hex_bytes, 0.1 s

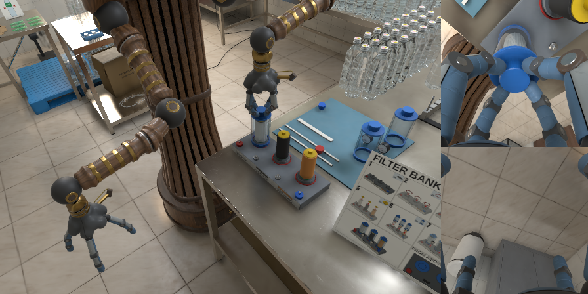R -505 931 532, 0 100 0, 27 0 -96, 195, tips 0 -110 179, 109 0 179, 0 109 179, -109 0 179. L 104 709 941, 1 100 0, 60 -1 -80, 36, tips 0 27 177, 27 -2 177, -4 -28 178, -28 5 178. Base. Camera 924, -6 69 72, 100 8 0

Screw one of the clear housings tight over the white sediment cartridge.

8008008008008008000008008008008008008008008008008008008007FF8078028038098F5E5680080080080080080080D7FC7FF8007F17F9800800800
